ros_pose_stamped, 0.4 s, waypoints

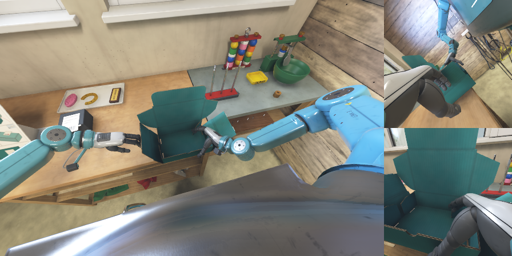R 364 -111 61, 14 68 -72, 99 -12 8, 96, tips 15 -21 118, 22 107 123, 4 104 125. L 382 157 115, 1 -39 -92, -1 92 -39, 49, tips 15 -15 124, 21 -79 125, 4 -79 125. Base. Head -15 57. Camera 103 -19 609, 52 -14 -84, -27 -96 0
right_pose: {position: {x: 0.3637, y: -0.1115, z: 0.0606}, orientation: {x: -0.684, y: -0.628, z: -0.302, w: 0.217}}
right_gripper: {position: 0.0960}
right_thumb: {thumb_x: 0.0150, thumb_y: -0.0205, thumb_z: 0.1183}
right_index: {index_x: 0.0218, index_y: 0.1073, index_z: 0.1234}
right_middle: {middle_x: 0.0038, middle_y: 0.1043, middle_z: 0.1249}
left_pose: {position: {x: 0.3817, y: 0.1566, z: 0.1149}, orientation: {x: -0.007, y: 0.980, z: -0.197, w: 0.002}}
left_gripper: {position: 0.0489}
left_thumb: {thumb_x: 0.0153, thumb_y: -0.0150, thumb_z: 0.1243}
left_index: {index_x: 0.0210, index_y: -0.0787, index_z: 0.1251}
left_middle: {middle_x: 0.0042, middle_y: -0.0790, middle_z: 0.1252}
base: {forward: 0.0000, left: 0.0000, turn_left: 0.000}
head: {pan: -0.270, tilt: 0.998}

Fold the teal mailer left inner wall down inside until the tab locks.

right_pose: {position: {x: 0.3639, y: -0.1106, z: 0.0601}, orientation: {x: -0.678, y: -0.634, z: -0.303, w: 0.217}}
right_gripper: {position: 0.0958}
right_thumb: {thumb_x: 0.0152, thumb_y: -0.0200, thumb_z: 0.1185}
right_index: {index_x: 0.0211, index_y: 0.1128, index_z: 0.1199}
right_middle: {middle_x: 0.0038, middle_y: 0.1133, middle_z: 0.1209}
left_pose: {position: {x: 0.3809, y: 0.1079, z: 0.0986}, orientation: {x: -0.006, y: 0.981, z: -0.195, w: 0.000}}
left_gripper: {position: 0.0496}
left_thumb: {thumb_x: 0.0155, thumb_y: -0.0147, thumb_z: 0.1243}
left_index: {index_x: 0.0210, index_y: -0.0789, index_z: 0.1251}
left_middle: {middle_x: 0.0042, middle_y: -0.0786, middle_z: 0.1252}
base: {forward: -0.0001, left: -0.0002, turn_left: 0.001}
